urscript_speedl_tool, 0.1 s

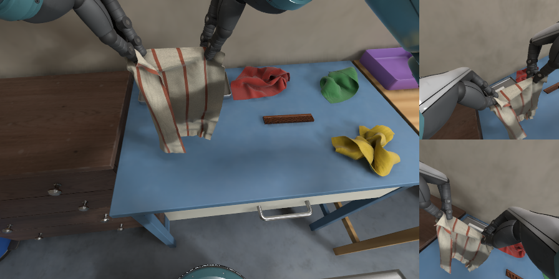R 1 168 298, -40 92 5, -11 -10 99, 0, tips 15 41 125, 23 51 126, 4 47 125. L -118 168 288, 37 92 14, 10 11 -99, 0, tips 16 -41 125, 25 -49 125, 4 -45 125. Base. Head -6 54. Camera 1261, 0 81 58, 100 0 0

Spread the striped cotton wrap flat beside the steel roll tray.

speedl(in_tool([-0.058, -0.127, 0.029, 0.21, -0.04, 0.07]), a=5) # right
rq_move(255) # right
set_thumb([0.000, 0.000, 0.000]) # right
set_index([0.000, 0.000, 0.000]) # right
set_middle([0.000, 0.000, 0.000]) # right
speedl(in_tool([0.024, 0.125, 0.060, -0.22, -0.04, -0.09]), a=5) # left
rq_move(255) # left
set_thumb([0.000, 0.000, 0.000]) # left
set_index([0.000, 0.000, 0.000]) # left
set_middle([0.000, 0.000, 0.000]) # left
set_base([0.000, 0.000, 0.00])
set_head([0.00, 0.00])
